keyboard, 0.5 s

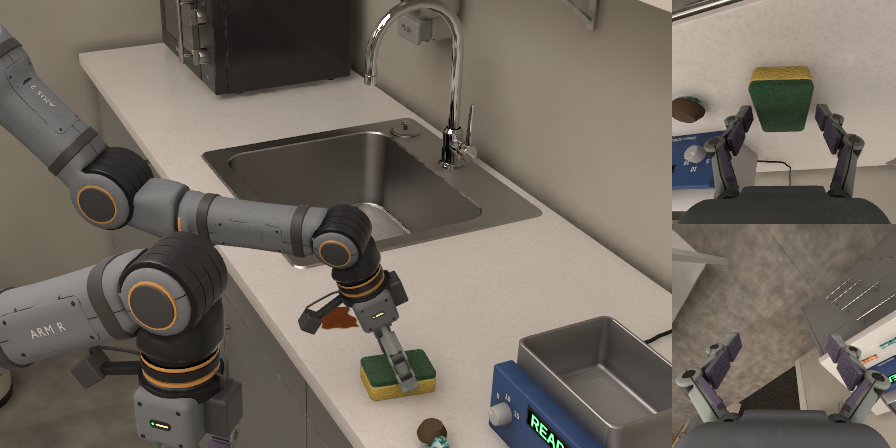R -124 631 669, 0 100 0, 35 0 94, 106. L 90 828 1160, 35 93 9, -25 -1 97, 83. Camera 1772, 0 46 89, 100 0 0

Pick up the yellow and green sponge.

L> f4 x39
